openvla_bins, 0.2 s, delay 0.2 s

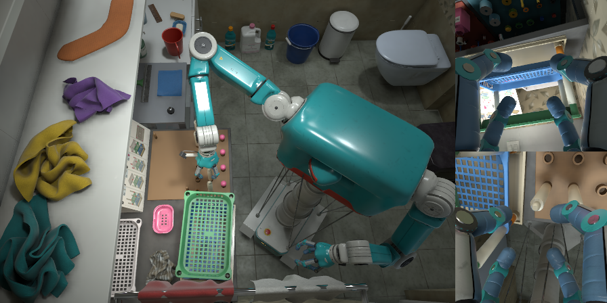R -80 78 1148, -5 62 79, 68 -55 48, 50, tips 0 -32 123, 32 0 124, 0 32 123, -32 0 124. L 270 382 1061, -66 31 69, 39 92 -4, 50, tips 0 32 123, 32 0 123, 0 -32 123, -32 0 123. Base. Camera 1316, 1 -42 -91

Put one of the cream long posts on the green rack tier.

129 125 149 125 128 125 102 128 128 128 128 128 128 128 128 128 128 128 128 128 128 128 128 128 128 102 128 128 128 128 128 128 128 128 128 128 128 128 128 128 128
